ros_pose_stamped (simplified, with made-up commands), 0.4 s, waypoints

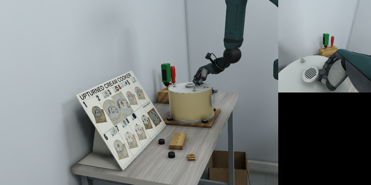R 223 -465 157, 57 -29 -77, -40 -91 4, 0, tips 18 35 106, 19 54 108, 7 44 66. Base. Camera 1092 635 499, -44 -86 -25, -87 48 -10
pose: {position: {x: 0.2234, y: -0.4651, z: 0.1573}, orientation: {x: 0.923, y: -0.186, z: 0.326, w: 0.090}}
gripper: {position: 0.0000}
thumb: {thumb_x: 0.0180, thumb_y: 0.0354, thumb_z: 0.1061}
index: {index_x: 0.0188, index_y: 0.0542, index_z: 0.1078}
middle: {middle_x: 0.0068, middle_y: 0.0443, middle_z: 0.0656}
base: {forward: 0.0000, left: 0.0000, turn_left: 0.000}

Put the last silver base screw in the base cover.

pose: {position: {x: 0.2230, y: -0.4648, z: 0.1597}, orientation: {x: 0.923, y: -0.187, z: 0.324, w: 0.090}}
gripper: {position: 0.0003}
thumb: {thumb_x: 0.0181, thumb_y: 0.0377, thumb_z: 0.1046}
index: {index_x: 0.0188, index_y: 0.0532, index_z: 0.1067}
middle: {middle_x: 0.0068, middle_y: 0.0441, middle_z: 0.0669}
base: {forward: -0.0001, left: 0.0000, turn_left: -0.001}
